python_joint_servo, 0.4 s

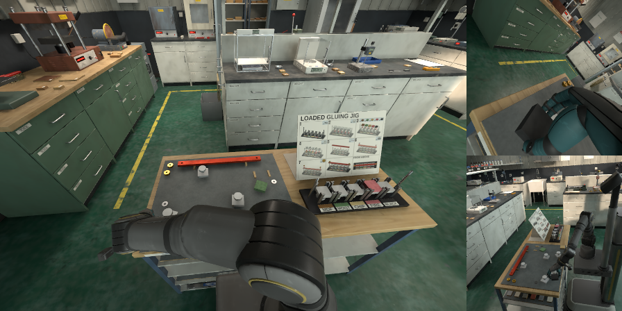R joints -68 14 0 110 -46 41 83, 301 387 88, 0 0 -100, 96 28 0, 45, tips 13 9 104, 18 67 105, 3 67 106. Torso joints 372. Base. Camera 22 151 631, 74 -8 -67, -10 -99 0
arm.servo_j([-1.184, 0.237, -0.005, 1.919, -0.802, 0.716, 1.446])
arm.gripper.move(0.045)
arm.move_thumb(0.013, 0.009, 0.104)
arm.move_index(0.018, 0.067, 0.105)
arm.move_middle(0.003, 0.067, 0.106)
torso.move(0.372)
base.move(0.000, 0.000, 0.000)

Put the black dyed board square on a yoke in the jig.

arm.servo_j([-1.233, 0.281, -0.008, 1.773, -0.747, 0.987, 1.623])
arm.gripper.move(0.030)
arm.move_thumb(0.013, 0.024, 0.103)
arm.move_index(0.018, 0.058, 0.104)
arm.move_middle(0.004, 0.060, 0.104)
